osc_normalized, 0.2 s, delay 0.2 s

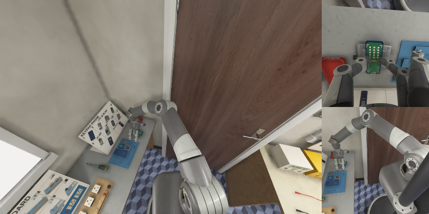R 621 363 54, -1 1 -100, -95 30 1, 21, tips 0 -24 176, 30 106 171, 0 20 179, -30 100 174. Base. Camera 21 153 1000, 70 -3 -71, -5 -100 0

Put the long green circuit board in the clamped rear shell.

[-0.003, 0.007, 0.003, 0.000, 0.000, 0.000, 0.92, 0.000, 0.000, 0.000, 0.000, 0.000, 0.000, 0.000, 0.000, 0.000, 0.000, 0.000, 0.000, 0.000, 0.000, 0.000]
